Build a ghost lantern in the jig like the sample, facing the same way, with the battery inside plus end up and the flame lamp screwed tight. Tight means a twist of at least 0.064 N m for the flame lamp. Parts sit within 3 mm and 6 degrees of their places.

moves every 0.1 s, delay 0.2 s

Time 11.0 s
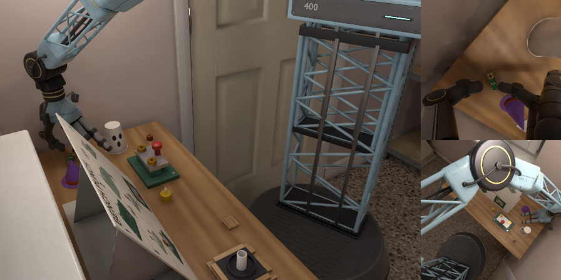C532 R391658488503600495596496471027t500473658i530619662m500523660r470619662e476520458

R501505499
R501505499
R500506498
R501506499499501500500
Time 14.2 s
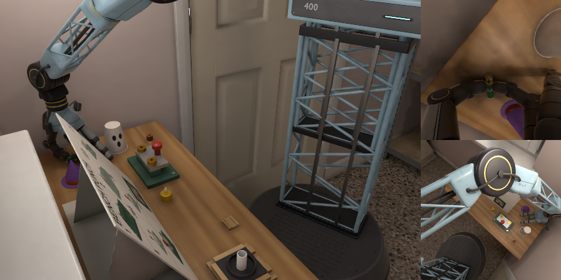C532 R392665487503600495595496470007t500481657i530614666m500512659r470614666e475525460

R500497500t500503499m500496499
R500489500500500501500r500497502
R501478499500499502500i500499501r500498501
R505464497502497503500t500504499m500495498
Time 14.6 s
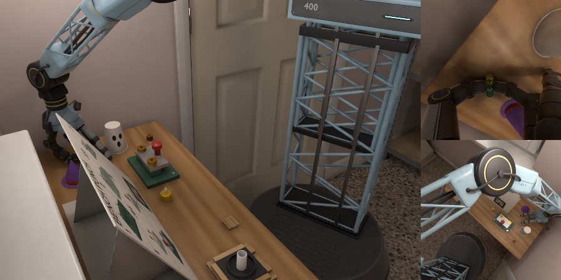C532 R392664487503600495595495470006t500482657i530610669m500512660r470608670e475525460

R510455493504494505500
R518450487506491508500t500505498i500501499m500493496r500497502
R525450482508487510500t500505498i500500499m500492496r500495503
R530452478511484512500i500499500r500495503e541437452
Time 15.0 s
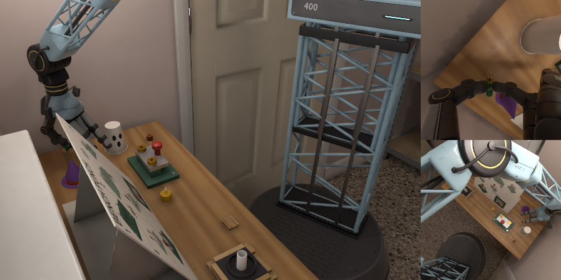C532 R394650485498600498597502475006t500482658i530610669m500512660r470606671e478512453

R534455476514481513500r500496502
R539459474515479512500
R542463473517478512500i500504497r500497501
R544468472518477511500r500497501
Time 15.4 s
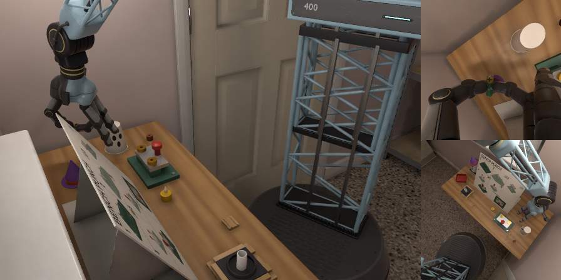C532 R406631477480597510598521500006t500482658i530603673m500512660r470601674e492487436

R546475471518476510500r500496501
R547483471518475508500r500496502
R547490471517476507500e521465504
R546499467516478507500e522484491
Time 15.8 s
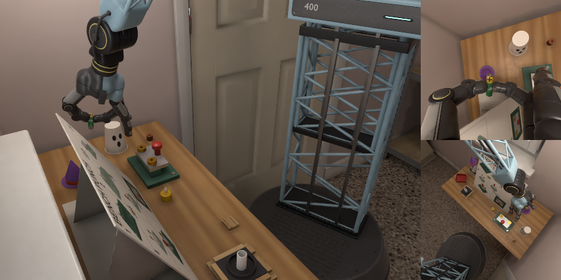C532 R423619465460589522588530537006t500482658i530602674m500512660r470596675e511466425

R546507461515479508500e528502474
R544515458513482509500
R541518457511485509500
R538521457509487510500
